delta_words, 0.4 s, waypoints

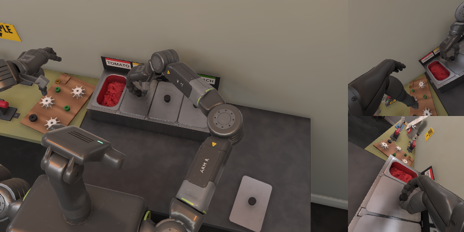R -126 966 740, 0 100 -2, -91 1 41, 20, tips 15 29 125, 24 65 126, 6 64 125, -10 43 56, -22 41 51. L -375 765 649, 6 97 25, -22 26 -94, 96, tips 15 12 123, 21 -106 124, 4 -106 125, -13 -107 122, -28 -104 102. Base. Camera 1077, 0 84 55, 100 -1 0

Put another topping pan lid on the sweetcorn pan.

R up 20 near 2 tipaway 0 open 17t500491500i500509500m500509500r500498504l500499503 L right 0 tipaway 0 B500500500
